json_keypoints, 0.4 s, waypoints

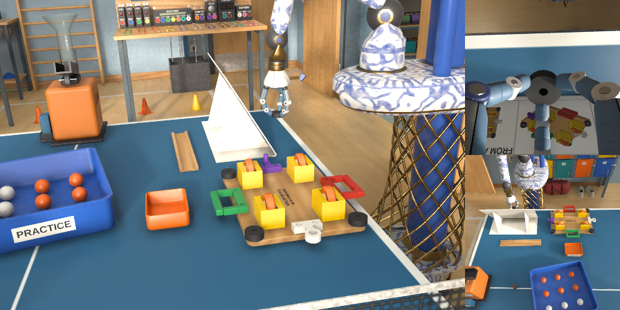R 382 -116 75, 0 -1 -100, 52 85 -1, 33, tips 0 -24 146, 22 13 146, -21 12 146. Base. Camera 779 1458 566, -13 -92 -37, -99 16 -5
{"arm": {"points": [382.0, -114.5, 195.0, 368.6, -138.1, 75.1, 396.3, -93.1, 74.8], "thumb": [0.0, -24.1, 145.5], "index": [21.5, 13.0, 146.0], "middle": [-21.0, 11.8, 145.9]}, "base": [0.0, 0.0, 0.000]}

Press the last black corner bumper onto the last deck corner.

{"arm": {"points": [382.0, 34.9, 210.5, 371.7, 17.6, 90.7, 390.8, 50.3, 90.3], "thumb": [0.0, -0.1, 133.5], "index": [-9.5, -6.0, 125.0], "middle": [11.1, -5.3, 125.9]}}
